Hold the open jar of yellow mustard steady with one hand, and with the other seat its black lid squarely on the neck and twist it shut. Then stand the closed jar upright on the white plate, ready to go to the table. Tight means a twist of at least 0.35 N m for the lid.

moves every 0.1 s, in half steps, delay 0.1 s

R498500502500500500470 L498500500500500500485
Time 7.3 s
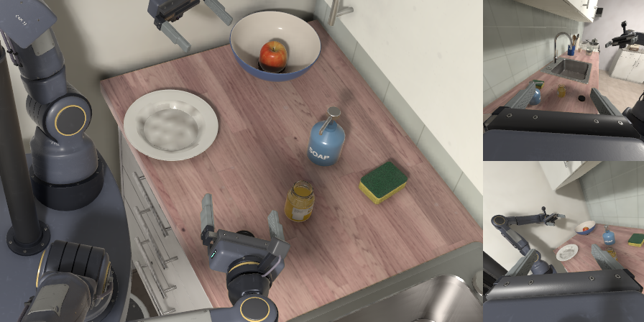C551 R524770445492513599593535502110e452766371 L510782559570522432430501428110e411739554

R500504508494500499500 L503506496
R502512519484500499500 L510514490
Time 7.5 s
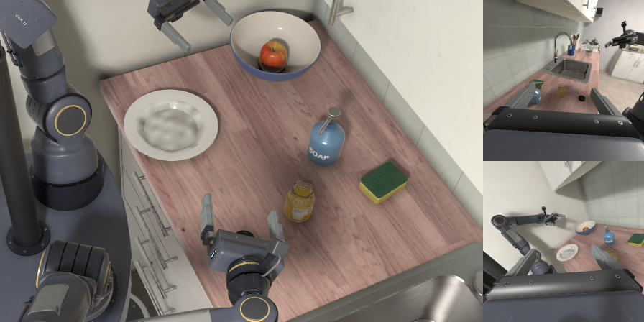C551 R524771445493515599594535502105e452765372 L510782558570522432430501428108e412739554

R507524536470500498500 L518526479
R510534551456500497500 L526540470502498502500
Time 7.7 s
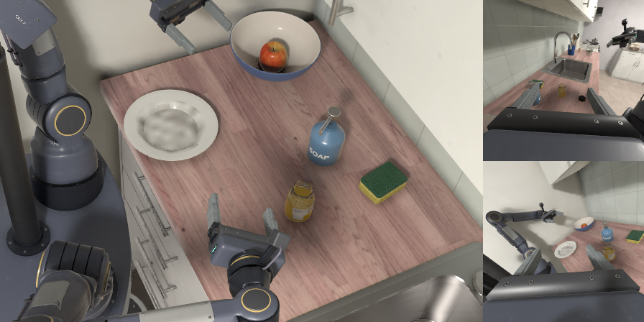C551 R525773449493525597594535498080e453761375 L512785556570522432430501428095e413739555

R511544559448500496500 L534548464
R511548559446500496500e516438576 L534550464502498502500
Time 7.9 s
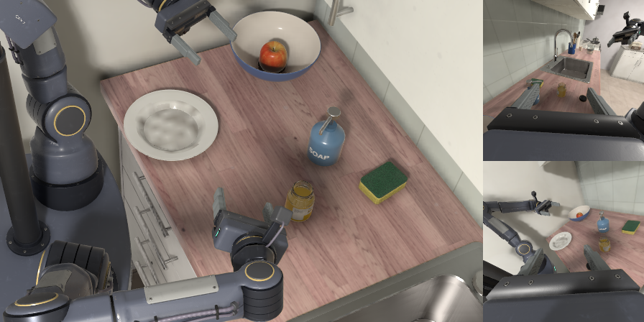C551 R526778455493543590594532492080e454754383 L516790552570524433431501428095e415739557

R512552553447494488500 L534550462502498502500
R512554551446484475500 L534550460502498502500
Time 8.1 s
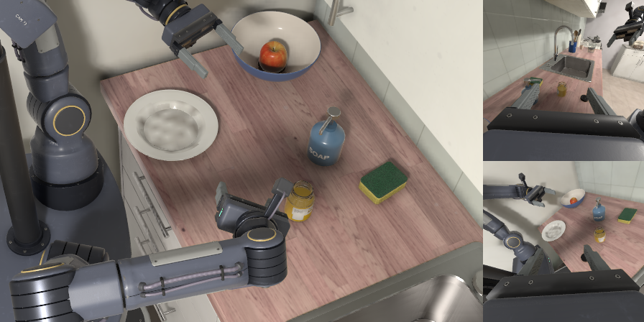C551 R527784461493560580596527488080e456748392 L520795548571525433431500427095e418739560

R513556547448466461500 L534548460502498502500
R512556545448446451500 L534550462
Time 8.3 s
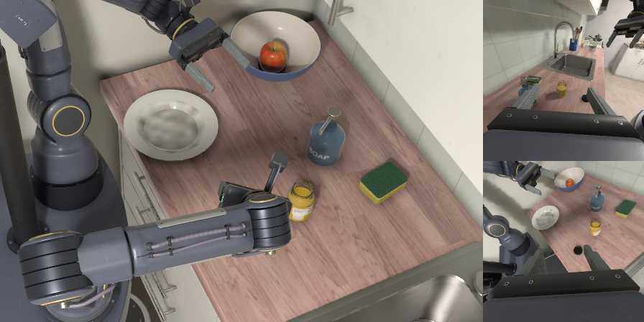C551 R529790466494575566599512495080e458742403 L524801544571525434432500427095e423739562

R508560540449432449500 L534550462502498502500
R509562536450424454500 L536550462504498503500
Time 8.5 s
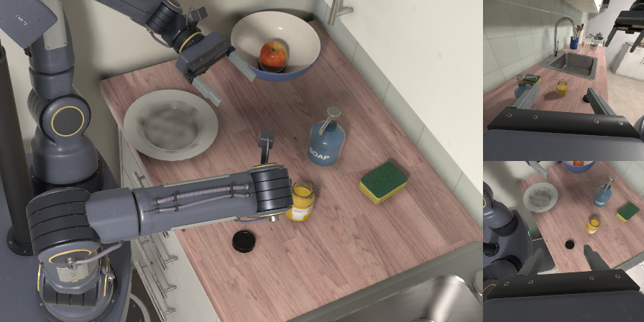C551 R530796471496587549598494519080e459737418 L528806540571526435432500427095e428740565

R509564528450418464500 L534548460
R509566526449414470500 L534550460502498502500
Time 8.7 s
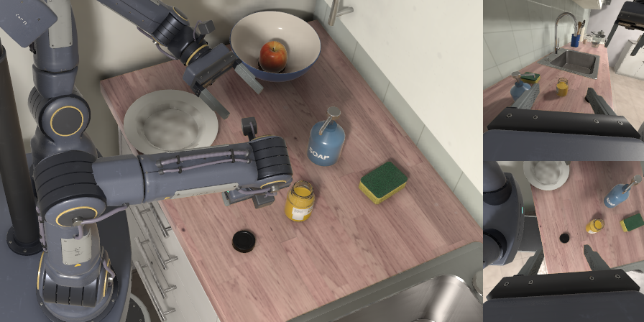C551 R531803474497595530587487548080e460735430 L532812536571528435432500426095e435740568

R506568524456414477500 L534550460502498502500
R504566519466414485500 L534548460
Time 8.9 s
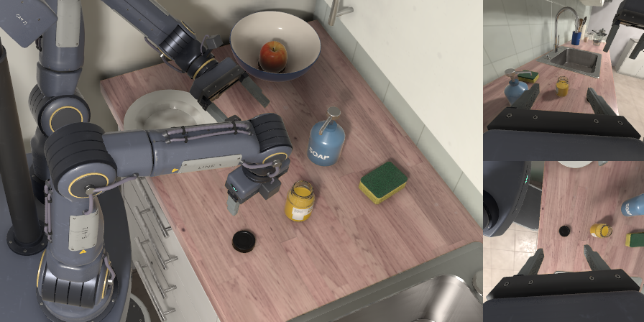C551 R532810477499599513566491575080e462735440 L536817532571529436433500426095e442742570

R504568519477412491500 L534548460502498500500
R504568519489414496500 L534548462502498502500
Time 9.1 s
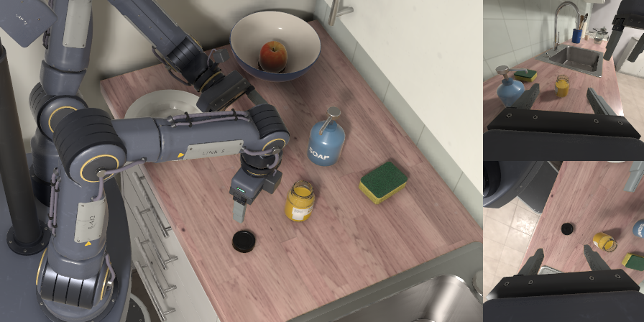C551 R533818479499600502538498593080e466736446 L540823528571529436433500426095e450744572

R501570516494412497500 L534550460504498503500
R502572513498412498500 L536550460
